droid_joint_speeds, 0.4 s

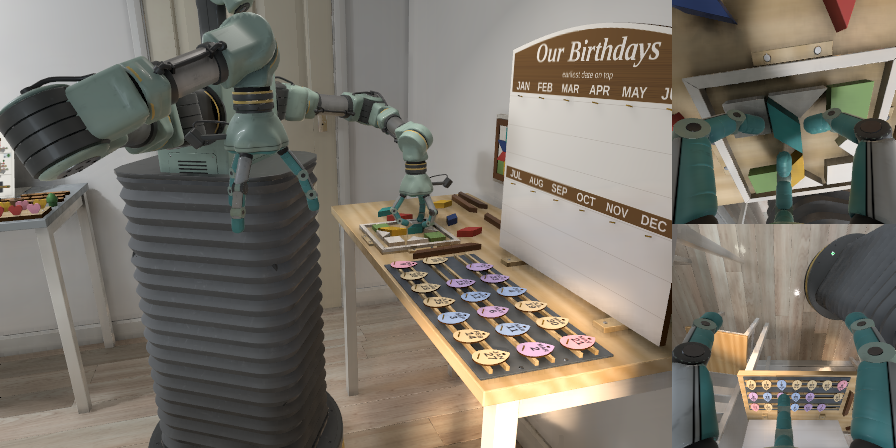R joints 99 81 -71 139 -118 136 101, 276 -353 258, 0 0 -100, 0 100 0, 142, tips 0 -82 147, 71 41 147, -71 41 147. L joints 77 60 -96 113 -129 87 -9, 435 305 26, 4 -4 -100, 78 -62 6, 47, tips 0 32 133, 27 -16 133, -27 -15 132. Torso joints 317. Base. Camera 604 -1030 468, -28 91 -31, 96 28 -4

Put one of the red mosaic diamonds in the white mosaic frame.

[0.00, 0.00, 0.00, 0.00, 0.00, 0.00, 0.00, 0.00, 0.000, 0.000, 0.000, 0.000, 0.000, 0.000, 0.000, 0.000, 0.000, 0.21, -0.26, -0.04, -0.56, 0.23, 0.11, -0.65, 0.67, 0.000, 0.000, 0.000, 0.000, 0.000, 0.000, 0.000, 0.000, 0.000, 0.000, 0.000, 0.000, 0.000]
